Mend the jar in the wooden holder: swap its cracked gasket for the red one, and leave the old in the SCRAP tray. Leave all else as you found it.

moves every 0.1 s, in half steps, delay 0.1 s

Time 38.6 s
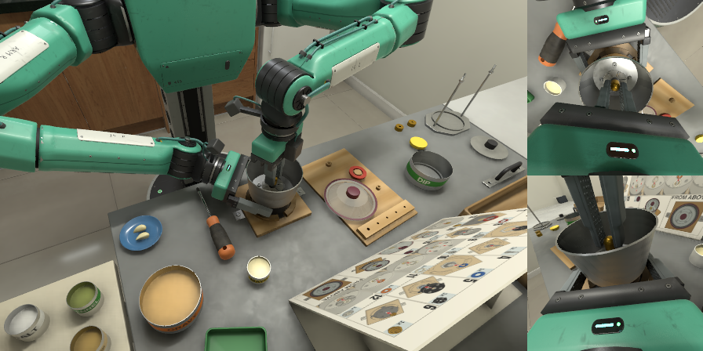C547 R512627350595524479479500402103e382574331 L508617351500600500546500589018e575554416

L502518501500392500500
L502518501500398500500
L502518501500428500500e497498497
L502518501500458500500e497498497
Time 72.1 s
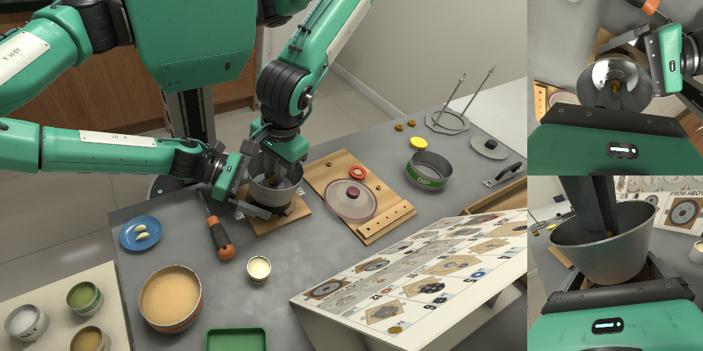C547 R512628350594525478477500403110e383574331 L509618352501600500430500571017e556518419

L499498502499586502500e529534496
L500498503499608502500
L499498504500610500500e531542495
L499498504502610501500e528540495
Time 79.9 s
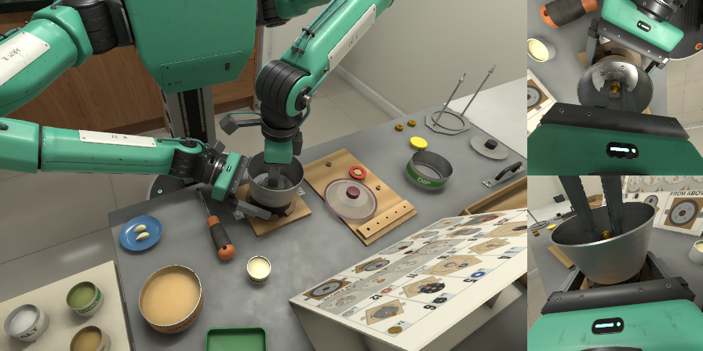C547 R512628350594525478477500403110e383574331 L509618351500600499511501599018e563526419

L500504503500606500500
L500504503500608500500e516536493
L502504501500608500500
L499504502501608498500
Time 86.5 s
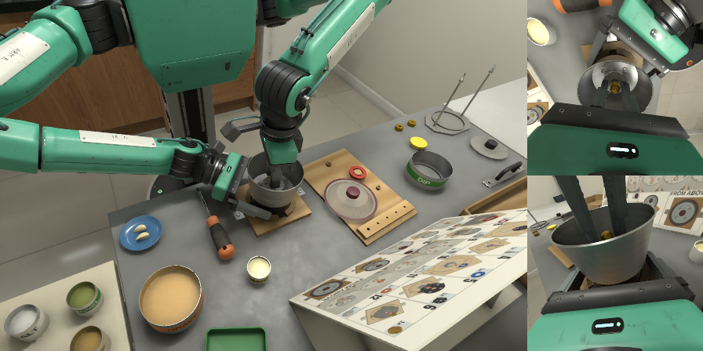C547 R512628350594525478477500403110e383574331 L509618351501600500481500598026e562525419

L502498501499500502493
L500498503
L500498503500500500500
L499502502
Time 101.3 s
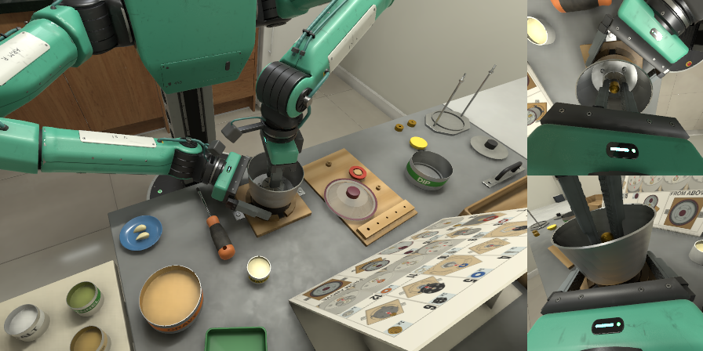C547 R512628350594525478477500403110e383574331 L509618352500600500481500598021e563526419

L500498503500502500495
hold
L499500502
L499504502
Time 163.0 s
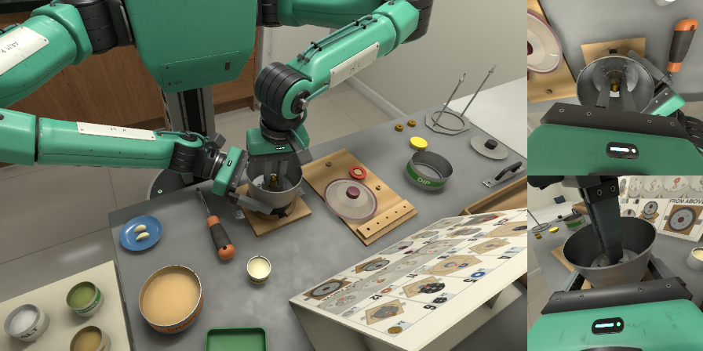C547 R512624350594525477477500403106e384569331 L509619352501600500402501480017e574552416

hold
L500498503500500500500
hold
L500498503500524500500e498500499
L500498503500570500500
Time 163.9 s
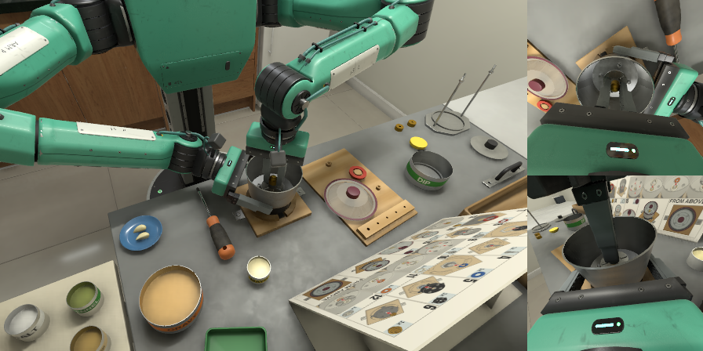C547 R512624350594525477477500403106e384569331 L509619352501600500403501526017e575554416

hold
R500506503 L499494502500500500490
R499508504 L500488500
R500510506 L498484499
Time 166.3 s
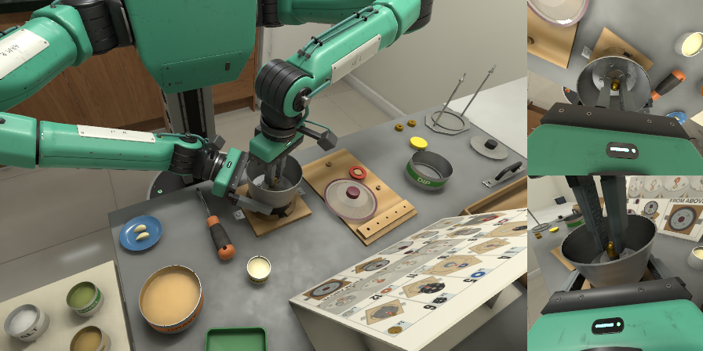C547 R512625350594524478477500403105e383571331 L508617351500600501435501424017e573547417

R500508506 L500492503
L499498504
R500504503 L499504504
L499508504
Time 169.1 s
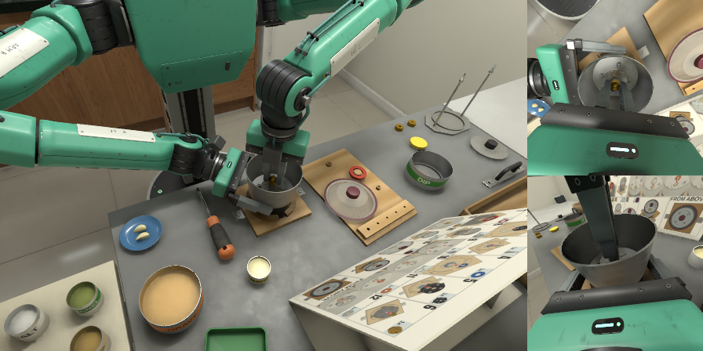C547 R512625350594525478477500403105e383570331 L509618351500600500595500470017e568535418

L499498502500392500500
L499498502500392500500e477472499
L500500503500394500500
L500500503500394500500e476470501
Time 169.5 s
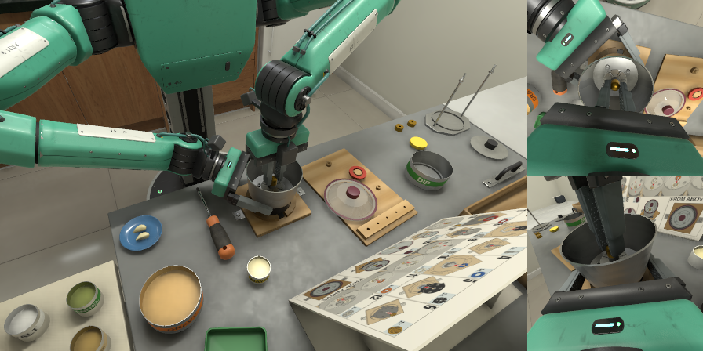C547 R512625350594525478477500403105e383570331 L509618351500600500583500555017e564529419

L500498503499394502500
L500498503500392500500e470468498
L500498503500400500500
L500498503500436500500
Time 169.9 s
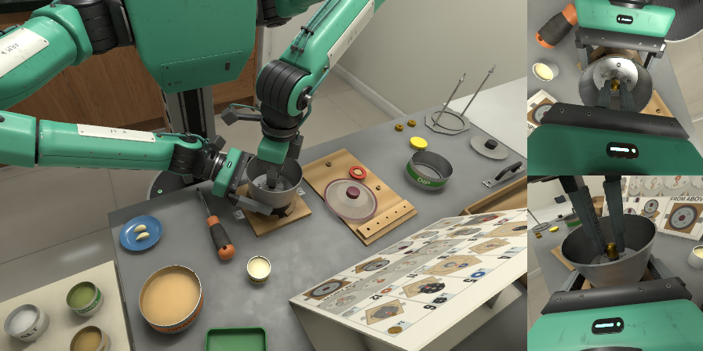C547 R512625350594525478477500403105e383570331 L509618351500600500530500595017e559521419

hold
hold
hold
L499498504500460500500e481488497
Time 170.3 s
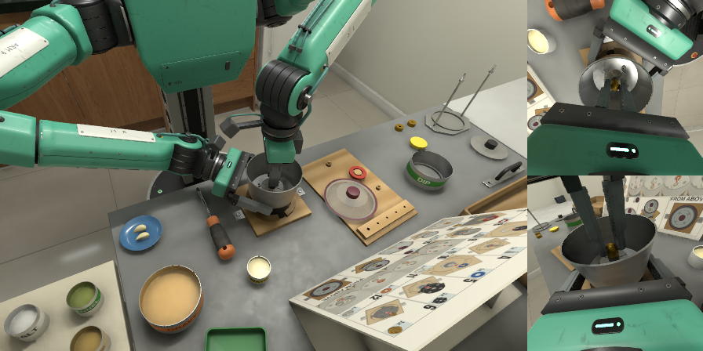C547 R512625350594525478477500403105e383570331 L509618351500600500492500600017e557519419

L499498504500426500500
L499498504500442500500
L500500503502476501500
L500500503502496501500
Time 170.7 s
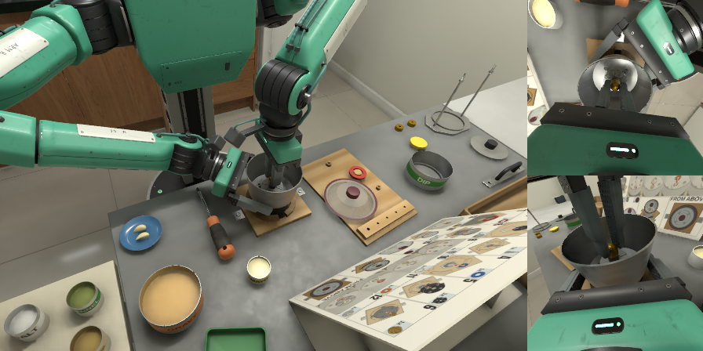C547 R512625350594525478477500403105e384570331 L509618351501600499458501591017e553515420

hold
L499500504500502500510
L499500504500500500509
hold
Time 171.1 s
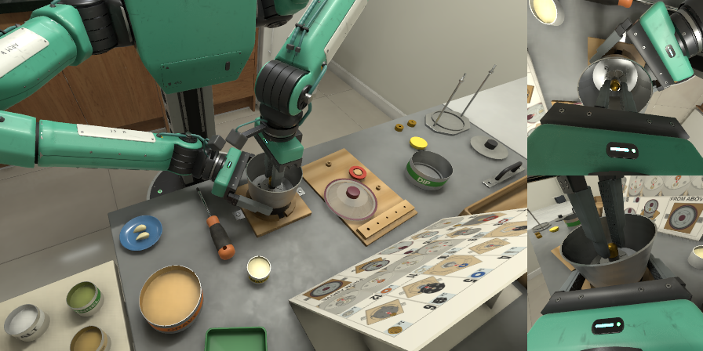C547 R512625350594525478477500403105e383570331 L508618351500600500457500590027e553515420

L502496501
L502496501500508500500
L502498501500546500500e515518494
L500500503500590500500
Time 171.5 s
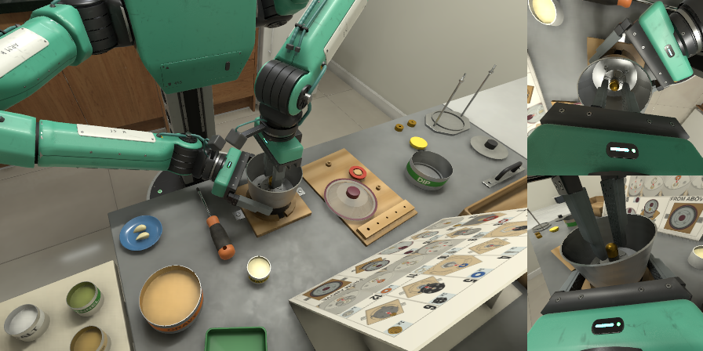C547 R512625350594525478477500403105e383570331 L508618351500600500458500591026e553516420

L502502504500610500500e536542494
L503500503500614500500
L500498503500614500500e529540493
L500500503500614500500
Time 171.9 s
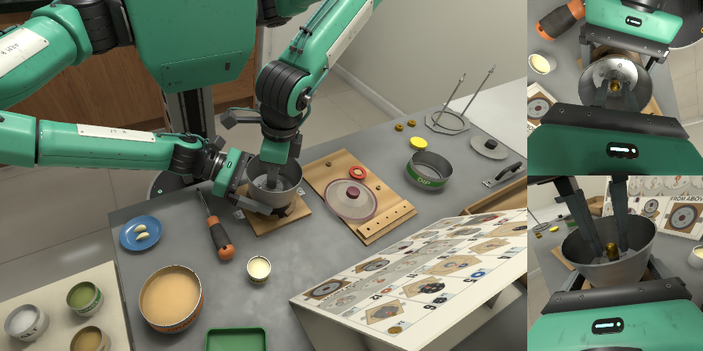C547 R512625350594525478477501403105e383570331 L508618351500600500529500596026e560523419

L500500503500614500500e524540494
L500500503500614500500
L500500503500614500500e518536494
L500500503500614500500
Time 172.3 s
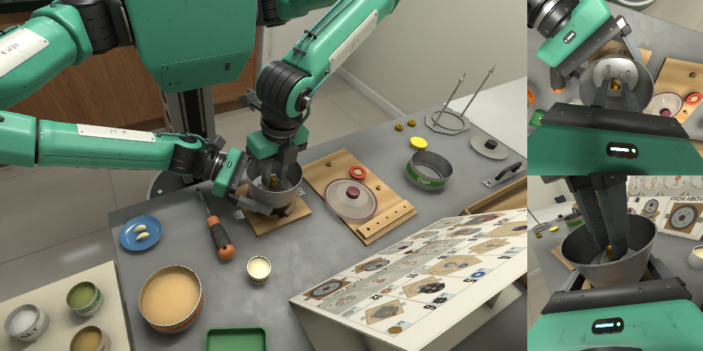C547 R512625350594526478477500403105e383570331 L508618351500600500591500542026e566530418

L500500503498614499500e515532494
L500500503500614500500
L500500503500614500500e512532495
L502500501500614500500
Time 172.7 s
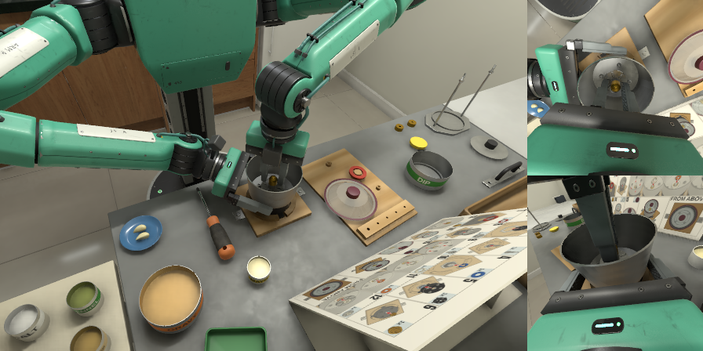C547 R512625350594526478477500403105e383570331 L508618352500600500592500461026e570537418

L500500503500614500500e508526496
L500500503500614500500
L499498502500616500500e508524496
L500500503500614500500
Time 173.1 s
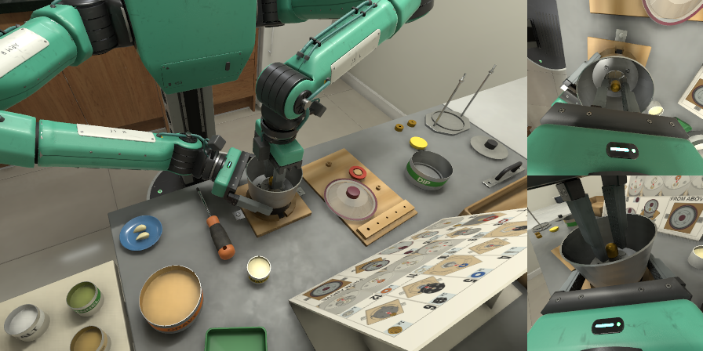C547 R512625350594526478477501403105e383570331 L508619351500600501533501406026e572543417

L500500503499614502500e507522498
L500500503499614502500
L500498503498614499500e504524495
L500500503498614499500e503518497
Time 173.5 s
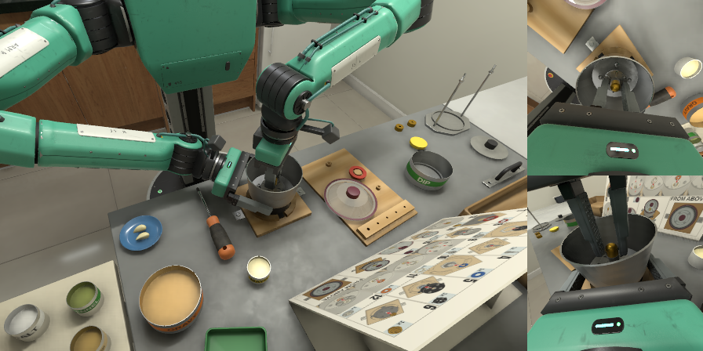C547 R512625350594526478477501403105e383570331 L508619351499600501452500413026e573548417

L502500501500614500500
L502500501500614500500e504524495
L500500503500616500500e503518497
L500500503500608500500
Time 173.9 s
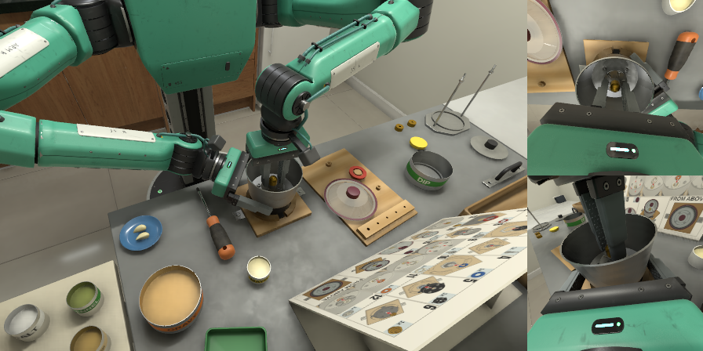C547 R512625350594526478477501403105e383570331 L509619351500600500403500477026e574552417

L500498503500568500500
hold
L500498503500504500500
hold
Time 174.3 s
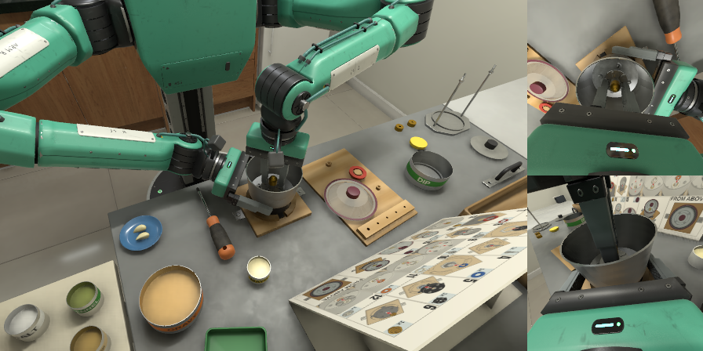C547 R512625350594526478477501403105e383570331 L509619351500600500404500528026e575554416

L500500503500500500474
hold
hold
hold
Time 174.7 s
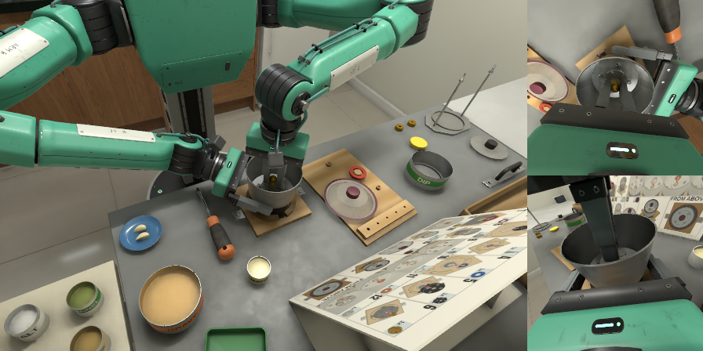C547 R512625350594526478477501403105e383570331 L509619351500600501404500528017e575554416

L500498503499474502500
L500498503500430500500e497488500
L499498502500398500500
L499498502500388500500e494486498
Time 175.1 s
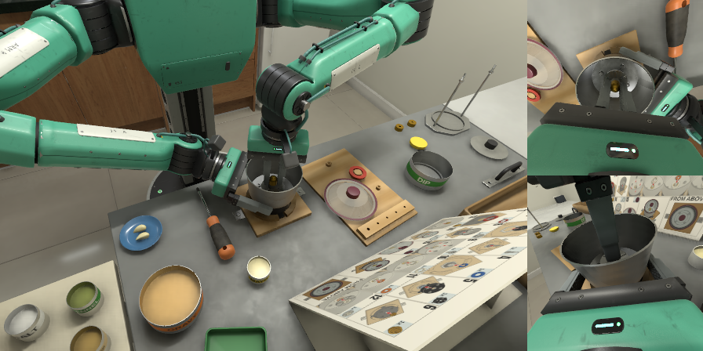C547 R512625350594526478477500403105e383570331 L509619351500600501400500495017e575553417

L500498503500386500500
L500498503500386500500e493482499
L500498503500386500500
L500498503501386498500e490478499
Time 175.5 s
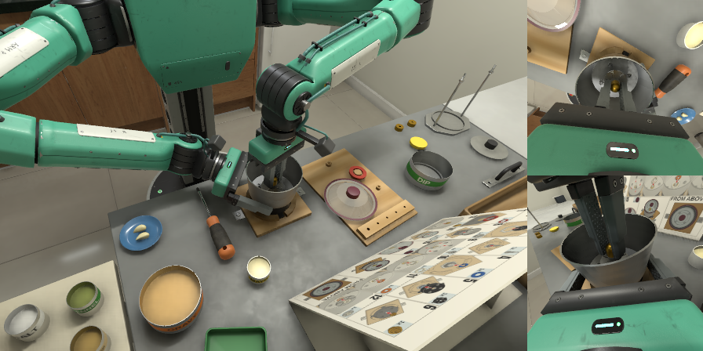C547 R512625350594526478477501403105e383570331 L508619351499600500428500430017e574549417

L500498503501386498500
L500498503500386500500e491482498
L502498504500386500500
L502498504500386500500e490478499
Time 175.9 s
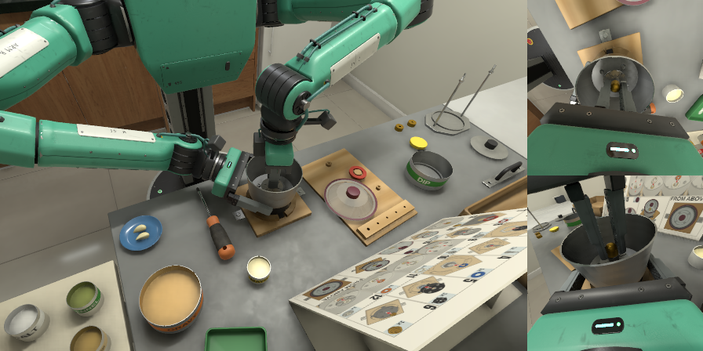C547 R512625350594526478477501403105e383570331 L508619351500600500504500400017e573545417

L500498503502384501500
L500498503502386501500e486476498
L500498503502386501500
L499498504500386500500e484476497
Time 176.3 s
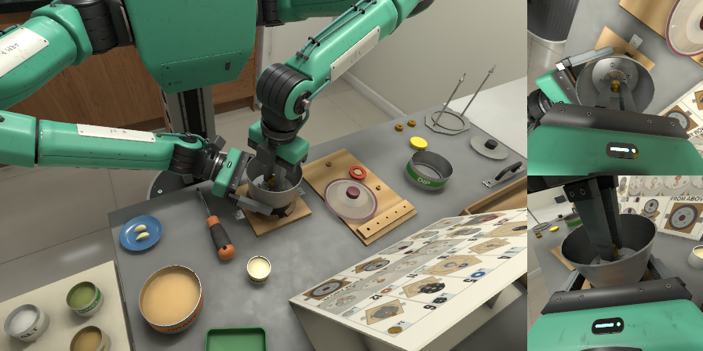C547 R512625350594526478477500403105e383570331 L509619351500600499583500444017e571540418

L499498504502386501500
L500498503502386501500e483474499
L500498503502386501500
L500498503500386500500e477470499
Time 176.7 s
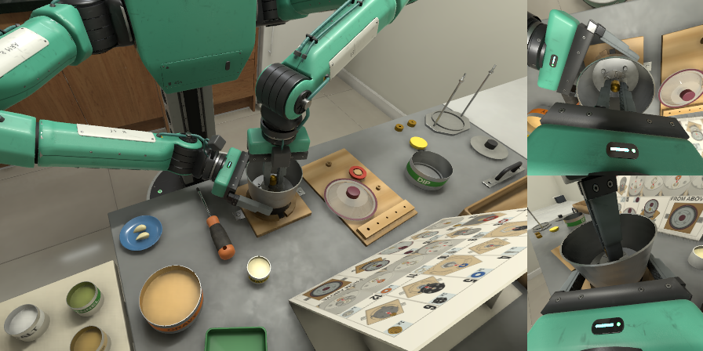C547 R512625350594526478477500403105e383570331 L509619351500600500599500514017e568534418

L500498503500384500500
L500498503500386500500e474470499
L500498503500386500500
L499498504500386500500e469466500
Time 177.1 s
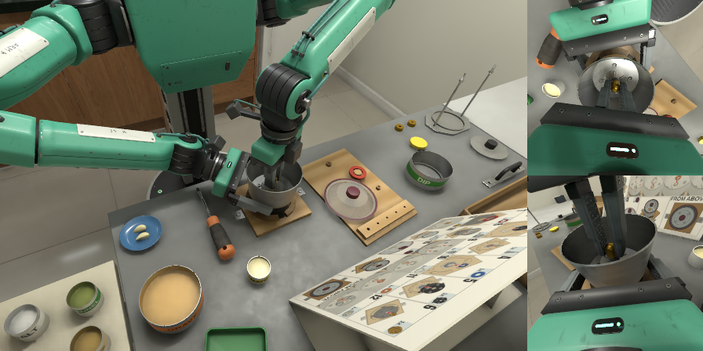C547 R512625350594526478477501403105e383570331 L509619351500600500555500583017e563527418

L499498504500386500500
L497498503500386500500e463466498
L499498502502410501500
L499498502502456501500
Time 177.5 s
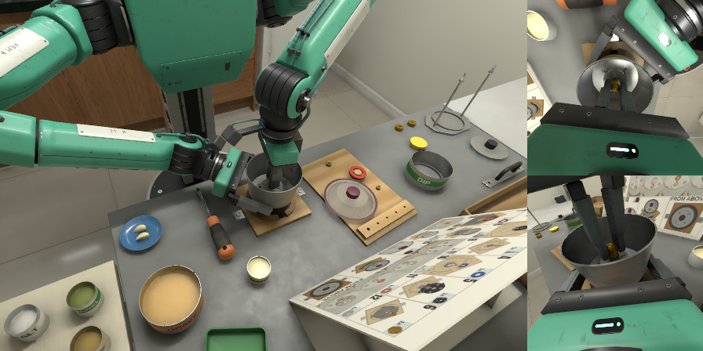C547 R512625350594525478477501403105e383570331 L509619351501600500467501594017e556519419

L500498503500488500500
hold
hold
L500498503500500500510
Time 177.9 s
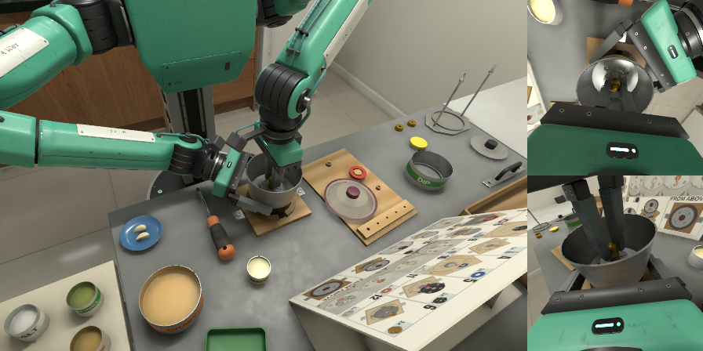C547 R512625350594525478477501403105e383570331 L509619351501600500456500590017e554517419

L500498503500500500509
hold
hold
L500498503500526500500
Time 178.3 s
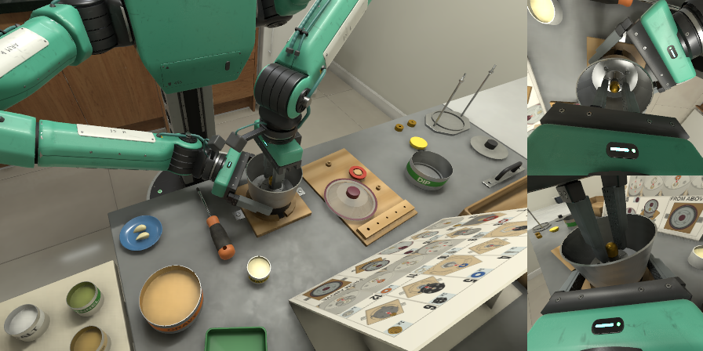C547 R512625350594525478477501403105e383570331 L508619351501600500456500590026e554517419

L500498503500570500500e522526495
L500500503500602500500
L502500501500612500500e535542496
L500498503500614500500
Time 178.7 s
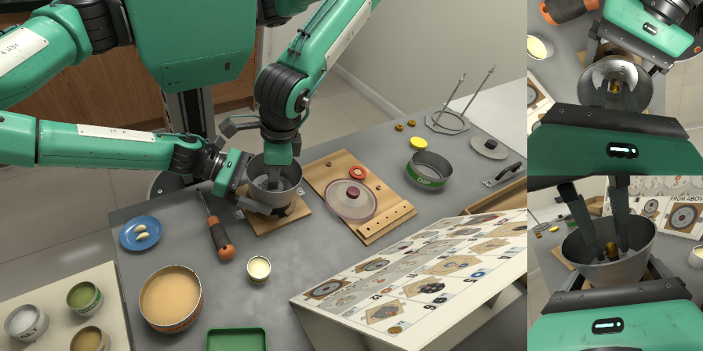C547 R512625350594526478477501403105e383570331 L508619351501600500509500600026e558521419

L500498503500614500500e527538496
L502500504500616500500
L502498501500616500500e522536495
L502498501500614500500
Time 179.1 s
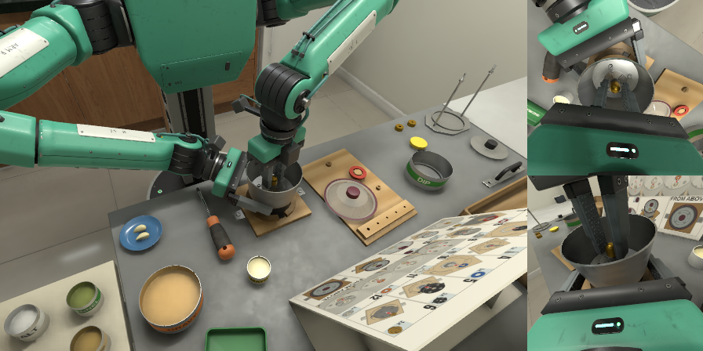C547 R512625350594526478477501403105e383570331 L508619351500600500580500560026e565529418

L500498503500612500500e517534496
L500500503500614500500
L500498503500614500500e512530495
L500498503500614500500
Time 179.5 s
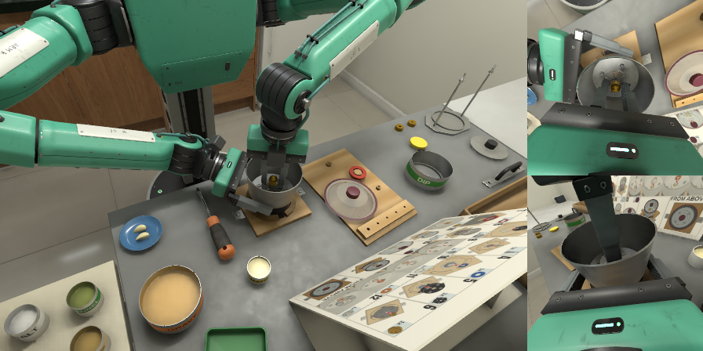C547 R512625350594526478477501403105e383570331 L508619351500600500600500491026e569536418

L500498503500614500500e511528496
L500500503500614500500
L500498503498614499500e508526496
L500498503500614500500
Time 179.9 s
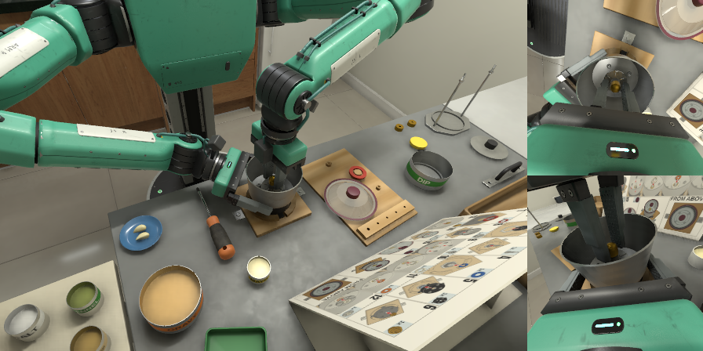C547 R512625350594526478477501403105e383570331 L509619351500600500560501420026e571542417

L500498503500616500500e505522497
L500500503500616500500
L500498503498614499500e505520497
L500500503500614500500
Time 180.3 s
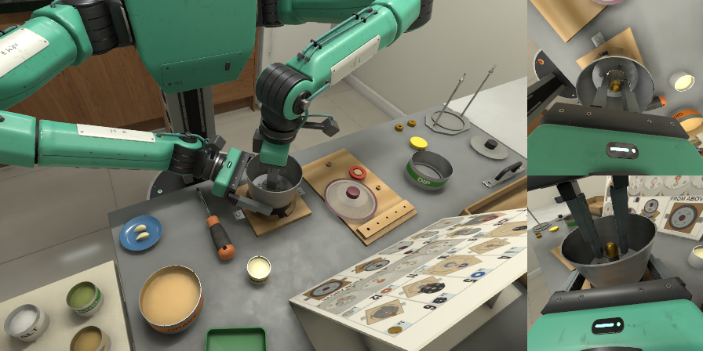C547 R512625350594526478477501403105e383570331 L508619351500600500480500402026e573546417

L500498503500614500500e506518500
L500500503500614500500
L499496502499614502500e503518497
L502498501500614500500
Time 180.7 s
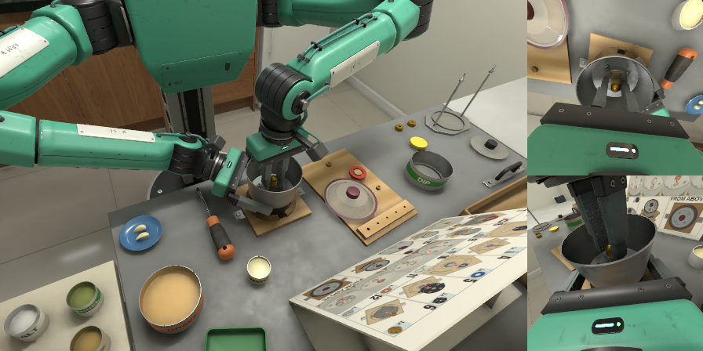C547 R512625350594526478477501403105e383570331 L508619352500600500414501448026e574550417

L502498501500614500500e503518497
L500500503500590500500
L500498503500546500500
hold
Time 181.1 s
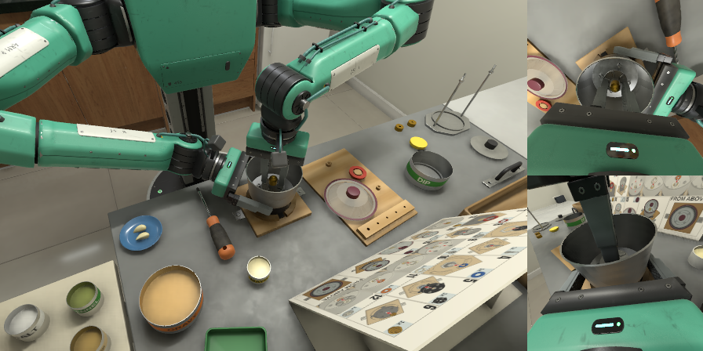C547 R512625350594526478477501403105e383570331 L509619351500600500403500523026e575554416

hold
L500498503500500500474
hold
hold
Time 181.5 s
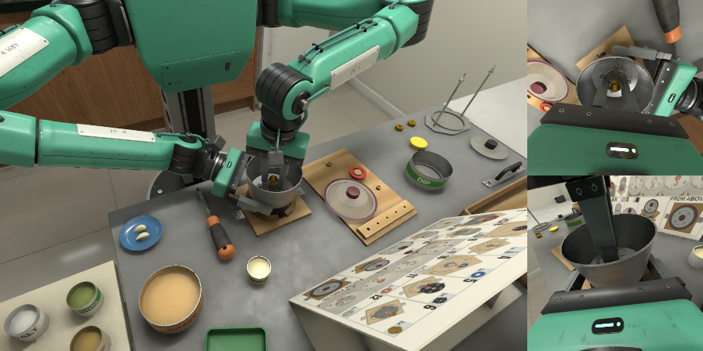C547 R512625350594526478477501403105e383570331 L509619351500600501404500529026e575554416

hold
L499498502499492502500
L499498502499452502500e499492502
L499498502500410500500
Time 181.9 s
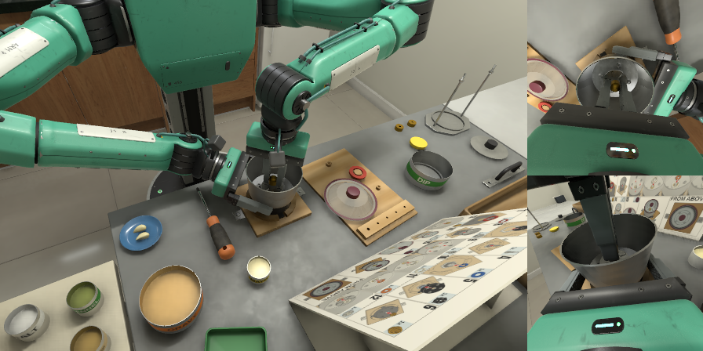C547 R512625350594526478477501403105e383570331 L509619351500600500403500523017e575554416

L500498503500390500500
L500498503500388500500e496488499
L500498503500386500500
L500498503500386500500e491480498
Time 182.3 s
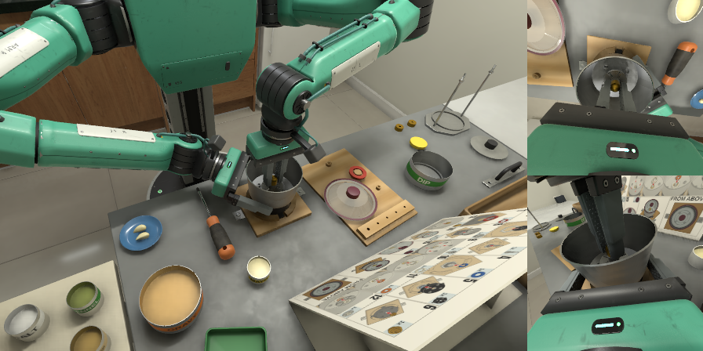C547 R512625350594526478477500403105e383570331 L508619351500600500415500447017e575551417

L500498503500384500500
L500498503501386498500e491482498
L500498503501386498500
L500498503500384500500e490478499
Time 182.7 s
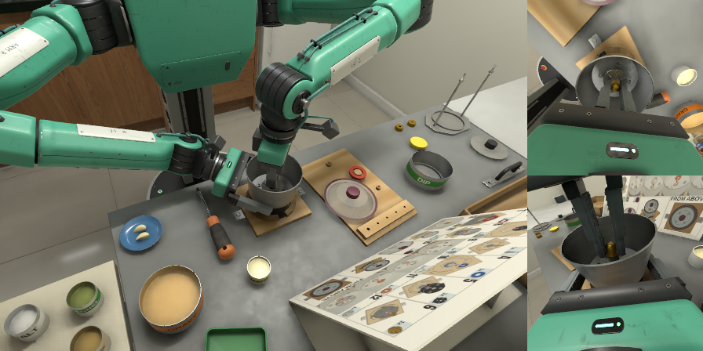C547 R512625350594526478477501403105e383570331 L508619351500600500483500402017e573547417

L502498504500386500500
L502498504500386500500e490480499
L500498503502384501500e488480498
L500498503502384501500
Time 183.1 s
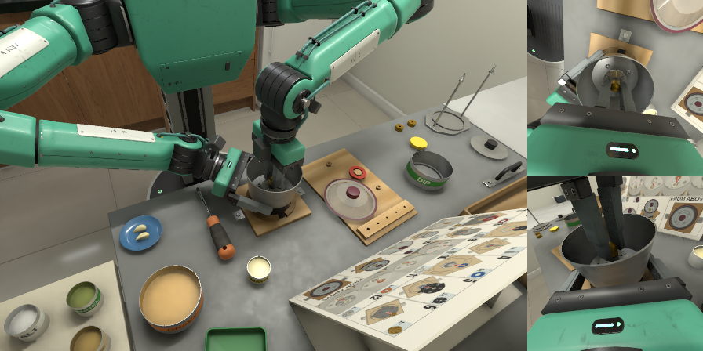C547 R512625350594526478477501403105e383570331 L508619351500600499553499415017e572542418

L500498503502386501500e486476498
L499498504500386500500
L499498504500386500500e484474500
L499498504502386501500
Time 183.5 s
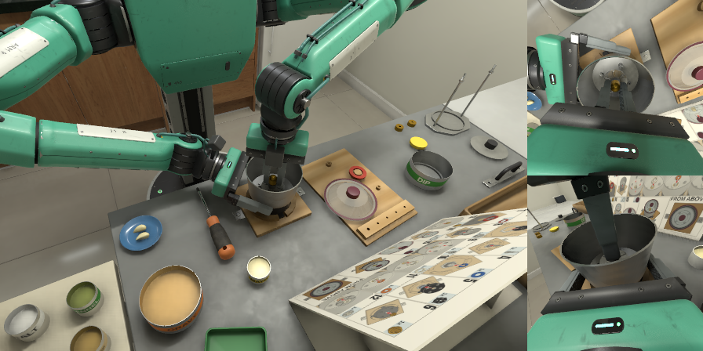C547 R512625350594526478477500403105e383570331 L508619351500600499600500494017e569536418

L500500503502386501500e482474500
L500500503500386500500
L500498503500386500500e477470499
L500498503500386500500
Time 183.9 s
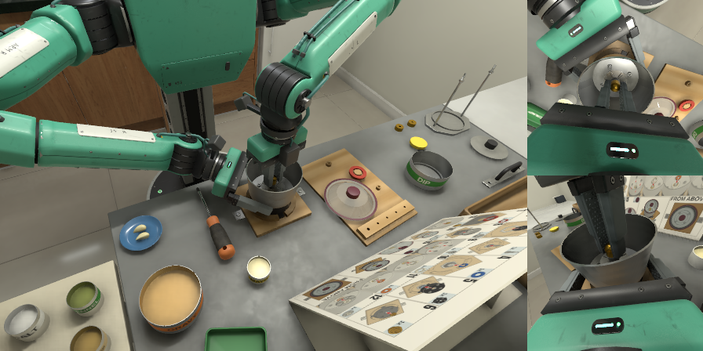C547 R512625350594526478477500403105e383570331 L509619351500600500579500562017e565530418

L500498503500386500500e472466500
L499498504500386500500
L499498504500386500500e466466500
L497498503500394500500
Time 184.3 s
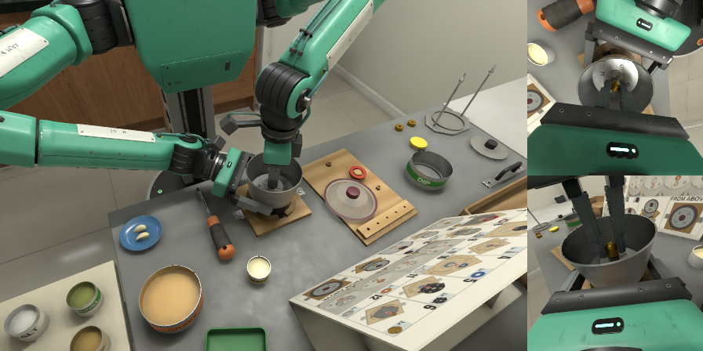C547 R512625350594525478477501403105e383570331 L509619351500600500496500600017e560523419

L499498502500432500500
L499498502500474500500
hold
hold
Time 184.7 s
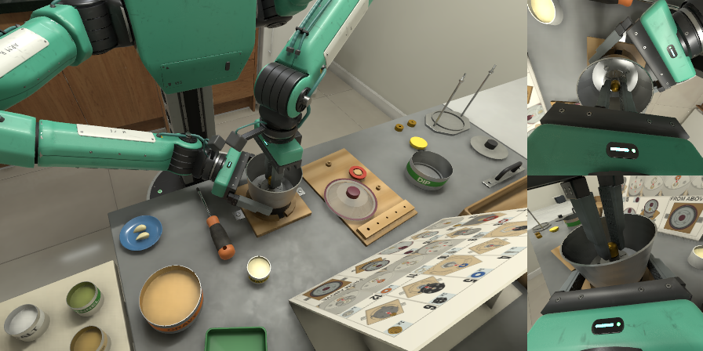C547 R512625350594525478477501403105e383570331 L509619351501600500457500590017e555518419

L500500503502500501510
L500500503500500503509
hold
L500498503
L500498503498508499500
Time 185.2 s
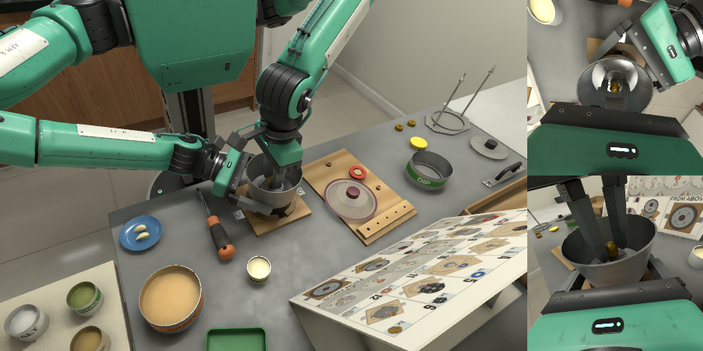C547 R512625350594525478477501403105e383570331 L508619351500600500457500590026e556518419

L500498503498546499500e509514495
L500498503500588500500
L503498503500610500500e534540494
L503498503500614500500
